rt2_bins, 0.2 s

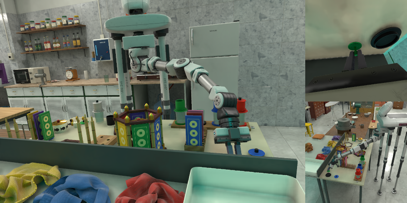R 970 331 33, 56 -2 -83, 4 100 0, 11. Base. Camera 1581 83 416, -97 -2 -24, 0 100 -8

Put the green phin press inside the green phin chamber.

0 128 128 130 128 128 128 236 128 128 128
